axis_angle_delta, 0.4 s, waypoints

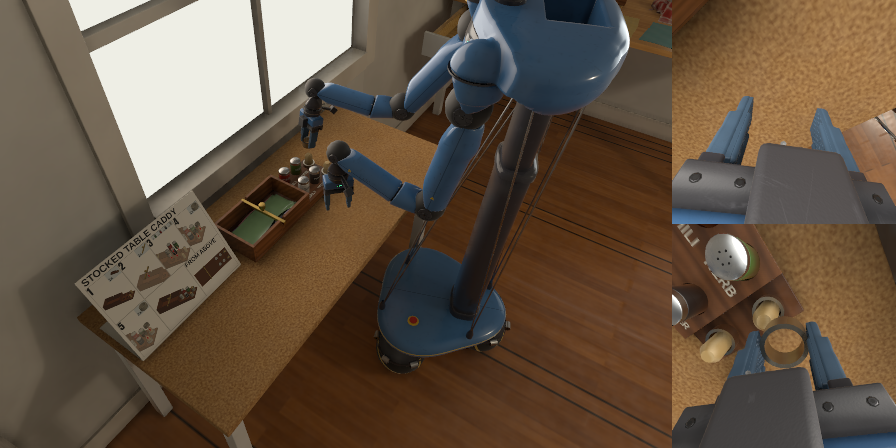R 614 -170 880, 12 13 -99, 74 -67 0, 45. L 421 138 882, 0 0 -100, -90 -43 0, 62. Base. Camera 164 1269 2050, 15 -66 -74, -97 -24 1

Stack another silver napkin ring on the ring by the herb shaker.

right position: -0.6 1.9 -0.9; rotation: 0.04 0.04 1.00 6.8; gripper: 3.5
base: 0.0 0.0 0.0
